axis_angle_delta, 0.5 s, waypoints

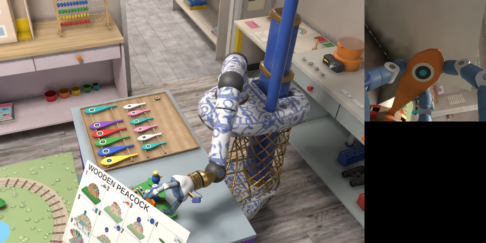R 616 535 161, 98 19 0, 13 -69 71, 49, tips 0 -35 147, 28 17 146, -26 14 146. Base. Camera 835 1339 1140, -29 -73 -62, -94 35 2

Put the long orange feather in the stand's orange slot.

position: 0.1 -0.6 -0.5; rotation: -0.50 0.78 -0.39 0.2; gripper: 5.5; thumb: 0.0 -0.4 0.0; index: 0.2 0.2 0.0; middle: -0.2 0.1 0.0
